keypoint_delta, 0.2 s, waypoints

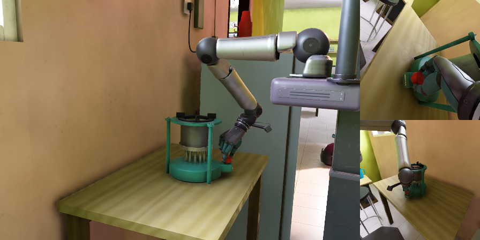R 205 394 1296, -25 96 14, -63 -5 -78, 20, tips 14 21 124, 15 69 126, 7 44 66, -9 40 58, -21 39 53. Base. Camera 470, 0 18 98, 100 -2 0

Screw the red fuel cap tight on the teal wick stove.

R483497502529505476534507515t503523494i503477493m500500498r499501499l500500499
